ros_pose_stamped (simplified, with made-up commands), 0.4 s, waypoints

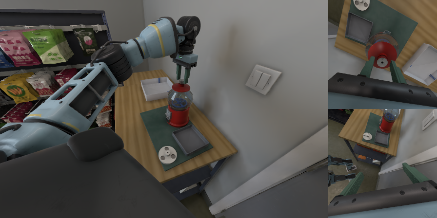R 310 -193 1215, 38 50 -78, 92 -11 38, 110. L 618 310 1132, 1 0 -100, 27 96 1, 44. Base. Head 39 40. Camera 157 54 1369, 60 48 -64, 63 -78 0
right_pose: {position: {x: 0.3097, y: -0.1928, z: 1.2151}, orientation: {x: -0.666, y: -0.667, z: -0.332, w: 0.045}}
right_gripper: {position: 0.1100}
left_pose: {position: {x: 0.6177, y: 0.3097, z: 1.1317}, orientation: {x: 0.138, y: 0.990, z: 0.003, w: 0.004}}
left_gripper: {position: 0.0438}
base: {forward: 0.0000, left: 0.0000, turn_left: 0.000}
head: {pan: 0.682, tilt: 0.697}

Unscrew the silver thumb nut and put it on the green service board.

right_pose: {position: {x: 0.3098, y: -0.1931, z: 1.2153}, orientation: {x: -0.666, y: -0.667, z: -0.332, w: 0.045}}
left_pose: {position: {x: 0.6177, y: 0.3097, z: 1.1257}, orientation: {x: 0.138, y: 0.990, z: 0.003, w: 0.004}}
base: {forward: 0.0001, left: 0.0001, turn_left: 0.000}
head: {pan: 0.680, tilt: 0.697}
